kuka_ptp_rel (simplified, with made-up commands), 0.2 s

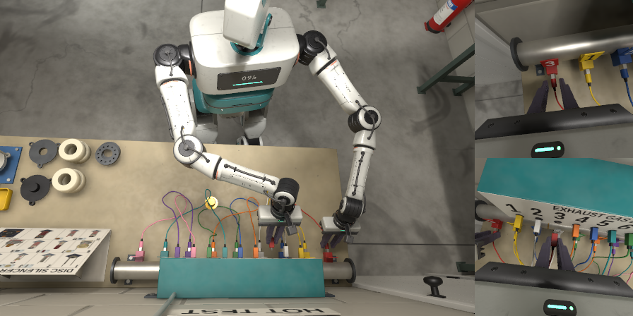R joints 87 -1 -79 59 57 -88 68, 646 5 218, 44 -8 -89, -18 -98 -1, 15. L joints 79 30 -91 55 78 -55 17, 705 251 72, 42 -8 -91, -19 -98 -1, 29. Torso joints 356. Base. Camera 654 -210 1214, -30 15 -94, 19 98 9

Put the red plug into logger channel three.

R: PTP_REL {A1 -0.01, A2 -0.04, A3 0.00, A4 -0.12, A5 0.01, A6 0.04, A7 -0.06}
R: GRIP(11.7)
L: PTP_REL {A1 1.89, A2 3.50, A3 0.23, A4 6.57, A5 -1.04, A6 -2.48, A7 3.09}
